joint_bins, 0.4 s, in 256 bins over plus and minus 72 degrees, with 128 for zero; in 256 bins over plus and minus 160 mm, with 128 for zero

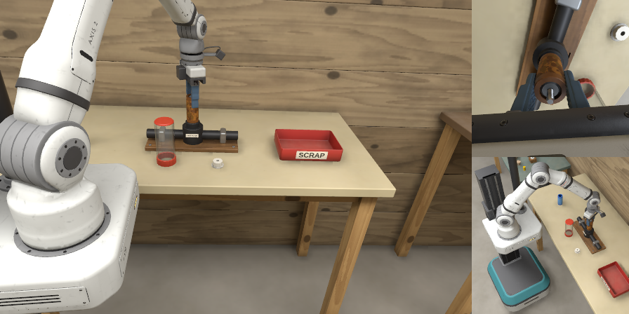R joints -63 31 99 0 50 -135, 306 487 153, -1 0 -100, 31 -95 0, 35. Torso joints 491. Base. Camera 302 -510 552, 13 85 -52, 99 -12 5

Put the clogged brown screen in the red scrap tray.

128 126 127 128 131 128 69 128 128 128 128
